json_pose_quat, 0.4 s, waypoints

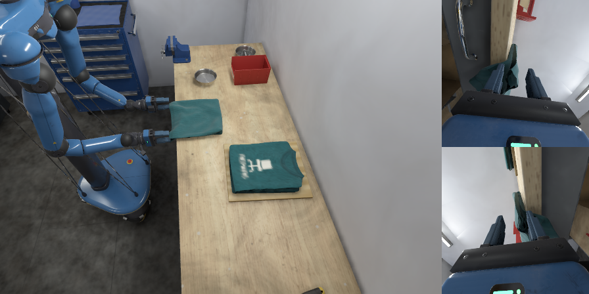R 470 -148 907, 100 -2 0, 0 0 -100, 47. L 478 115 903, 100 -2 0, 0 0 100, 47. Base. Camera 603 -1023 1991, 11 57 -81, 99 -15 3
{"right": {"position": [0.470, -0.148, 0.907], "rotation": [0.494, -0.494, 0.506, -0.506], "gripper": 0.047}, "left": {"position": [0.478, 0.115, 0.903], "rotation": [0.507, 0.505, 0.494, 0.493], "gripper": 0.047}, "base": [0.000, 0.000, 0.000]}

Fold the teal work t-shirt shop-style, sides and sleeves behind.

{"right": {"position": [0.488, -0.150, 0.911], "rotation": [0.494, -0.493, 0.506, -0.506]}, "left": {"position": [0.495, 0.113, 0.908]}}
